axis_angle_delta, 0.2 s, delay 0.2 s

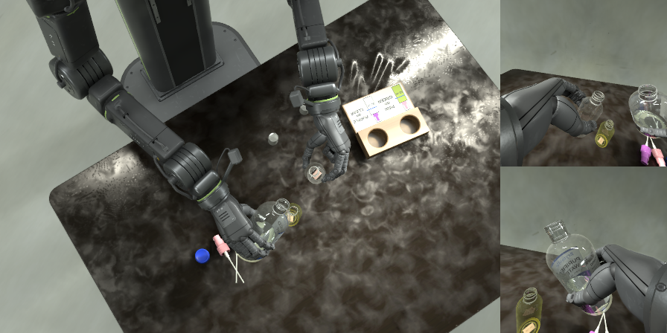R 545 -125 132, 47 43 -77, 88 -27 39, 55, tips 14 6 105, 18 73 105, 3 75 105, -11 75 102, -23 72 91. L 502 25 165, 33 -68 -66, -92 -40 -5, 31, tips 13 -17 104, 20 -61 105, 5 -60 105, -8 -33 49, -18 -33 44. Base. Camera 662 -230 1287, -20 13 -97, 54 84 0

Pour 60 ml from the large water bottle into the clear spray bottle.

right position: -1.3 -1.2 2.2; rotation: -0.91 -0.35 -0.21 20.5; gripper: 4.0; thumb: 0.0 3.0 -0.6; index: 0.0 -1.6 -0.1; middle: 0.0 -0.9 -0.1; ring: 0.1 -0.5 0.0; little: 0.1 -0.1 0.0
left position: -1.2 -3.7 -2.9; rotation: 0.77 0.28 -0.57 14.3; gripper: 1.6; thumb: 0.1 -1.7 -0.4; index: -0.1 0.8 -0.2; middle: 0.0 0.8 -0.2; ring: 0.0 -0.1 -0.2; little: 0.0 -0.1 -0.1
base: 0.0 0.0 0.0
